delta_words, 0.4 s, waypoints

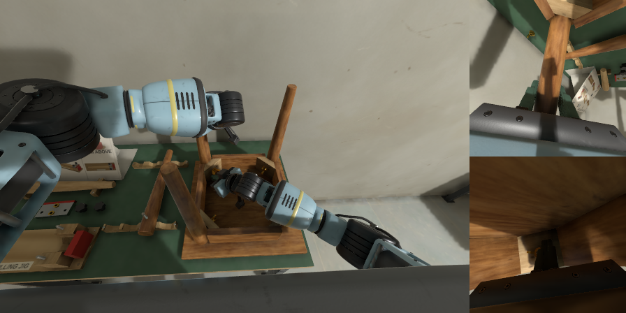R -83 559 381, -61 57 55, -67 0 -74, 0. L -127 367 457, -55 67 50, -67 0 -74, 37. Base. Camera 615, 0 75 66, 100 0 0

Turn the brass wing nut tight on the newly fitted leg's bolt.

R right 13 up 35 away 18 tipaway 0 L down 9 near 1 tipnear 1 close 10 B500500500
